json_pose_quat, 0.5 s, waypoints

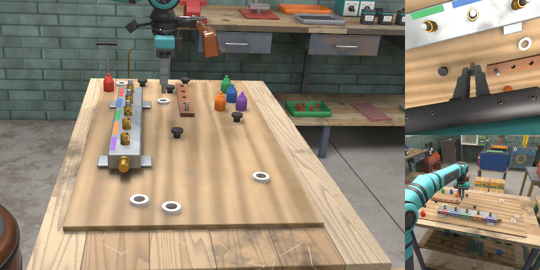R 752 -41 134, 0 1 -100, -7 100 1, 11. Camera 788 -1309 525, 5 92 -40, 100 -4 5
{"arm": {"position": [0.752, -0.041, 0.134], "rotation": [0.002, -0.034, 0.999, 0.004], "gripper": 0.011}}

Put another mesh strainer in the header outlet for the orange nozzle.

{"arm": {"position": [0.676, -0.192, 0.147], "rotation": [0.001, -0.034, 0.999, 0.001], "gripper": 0.009}}
